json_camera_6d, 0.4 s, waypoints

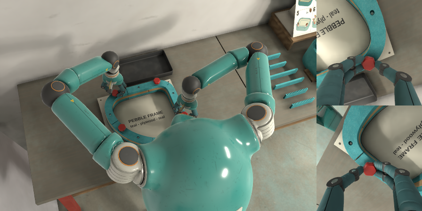R 118 40 1412, -4 50 86, -87 -44 22, 22, tips 0 -20 145, 12 18 146, -12 19 147. L -202 -63 1459, -4 51 86, -99 -14 4, 23, tips 0 20 145, 12 -20 146, -12 -20 147. Base. Camera 1325, 4 -51 -86
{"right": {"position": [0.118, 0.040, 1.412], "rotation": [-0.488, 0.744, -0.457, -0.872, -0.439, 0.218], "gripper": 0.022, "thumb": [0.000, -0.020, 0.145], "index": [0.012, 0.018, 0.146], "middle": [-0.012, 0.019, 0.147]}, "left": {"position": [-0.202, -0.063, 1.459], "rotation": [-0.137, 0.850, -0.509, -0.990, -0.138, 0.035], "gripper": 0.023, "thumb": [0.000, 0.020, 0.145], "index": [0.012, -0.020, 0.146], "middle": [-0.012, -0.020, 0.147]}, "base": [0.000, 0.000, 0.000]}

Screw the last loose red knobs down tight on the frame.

{"right": {"position": [0.116, 0.040, 1.412], "rotation": [-0.989, 0.106, -0.104, -0.144, -0.857, 0.495], "gripper": 0.007, "thumb": [0.000, 0.001, 0.136], "index": [0.012, 0.002, 0.140], "middle": [-0.012, 0.002, 0.140]}, "left": {"position": [-0.202, -0.064, 1.459], "rotation": [-0.876, 0.396, -0.274, -0.480, -0.763, 0.433], "gripper": 0.008, "thumb": [0.000, 0.000, 0.136], "index": [0.012, -0.004, 0.141], "middle": [-0.012, -0.003, 0.141]}, "base": [0.000, 0.000, 0.000]}
